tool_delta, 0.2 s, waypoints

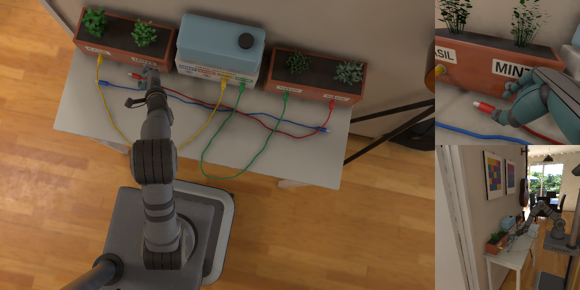R -223 1095 371, -56 77 31, 33 -13 94, 14, tips 13 21 104, 12 58 105, 5 36 62. Base. Camera 1138, 2 99 14, 100 -2 0

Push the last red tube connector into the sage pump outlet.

R501500531500500500501t500500500i500501500m500500500 B500500500
